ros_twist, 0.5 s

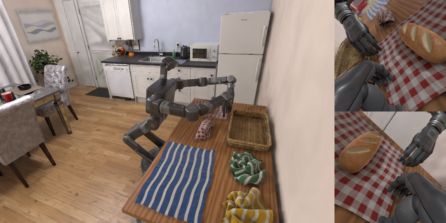R 574 67 893, 4 -1 -100, 1 100 -1, 54, tips 15 12 124, 21 81 125, 4 81 125, -12 82 122, -27 84 109. L 576 275 893, 4 -2 -100, 1 100 -1, 54, tips 15 -12 125, 21 -82 125, 4 -81 125, -12 -82 122, -27 -84 110. Base. Camera 674 -1342 1674, -36 80 -48, 92 38 -6

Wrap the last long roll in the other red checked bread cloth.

right_twist: {linear: {x: 0.004, y: 0.014, z: -0.037}, angular: {x: 0.00, y: 0.02, z: 0.00}}
right_gripper: {position: 0.054}
right_thumb: {thumb_x: 0.000, thumb_y: 0.000, thumb_z: 0.000}
right_index: {index_x: 0.000, index_y: 0.000, index_z: 0.000}
right_middle: {middle_x: 0.000, middle_y: 0.000, middle_z: 0.000}
right_ring: {ring_x: 0.000, ring_y: 0.000, ring_z: 0.000}
right_little: {little_x: 0.000, little_y: 0.000, little_z: 0.000}
left_twist: {linear: {x: 0.011, y: 0.002, z: -0.037}, angular: {x: 0.00, y: 0.02, z: 0.00}}
left_gripper: {position: 0.054}
left_thumb: {thumb_x: 0.000, thumb_y: 0.000, thumb_z: 0.000}
left_index: {index_x: 0.000, index_y: 0.000, index_z: 0.000}
left_middle: {middle_x: 0.000, middle_y: 0.000, middle_z: 0.000}
left_ring: {ring_x: 0.000, ring_y: 0.000, ring_z: 0.000}
left_little: {little_x: 0.000, little_y: 0.000, little_z: 0.000}
cmd_vel: {linear: {x: 0.000, y: 0.000}, angular: {z: 0.000}}
